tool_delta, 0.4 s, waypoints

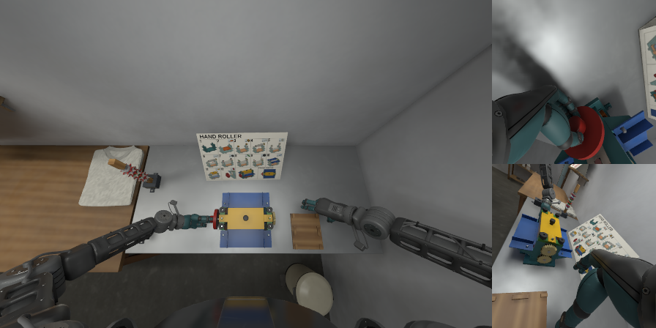R 293 717 60, -1 100 0, -84 -1 54, 96, tips 15 -11 123, 23 105 125, 6 105 125, -10 40 66. L -169 860 41, 100 2 0, 2 -100 0, 24, tips 15 -26 124, 24 -65 125, 6 -64 125, -10 -43 56. Base. Head 0 69. Camera 1722, 0 93 36, 100 0 0

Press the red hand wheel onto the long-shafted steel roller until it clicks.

R503504501500500500500t501500500i500500500m500499500r500500499 L500502531500500500485t502480494i498512496m500509497r500500500 B500500500
